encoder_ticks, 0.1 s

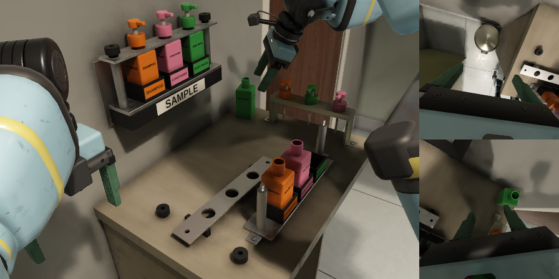R joints 141 56 -100 106 -94 71 10, 587 -276 950, 42 12 -90, 62 -76 19, 63. L joints 140 56 -92 99 102 -101 44, 518 322 978, 0 0 -100, 0 -100 0, 110. Torso joints 329. Base. Camera 162 465 1309, 54 -65 -54, -79 -61 -6
3648,2691,905,3260,978,2851,2167,63,3636,2680,1001,3170,3204,903,2549,110,329,0,0,2048

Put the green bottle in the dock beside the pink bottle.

3625,2715,910,3197,975,2806,2289,63,3637,2680,1002,3170,3205,902,2549,110,329,0,0,2048
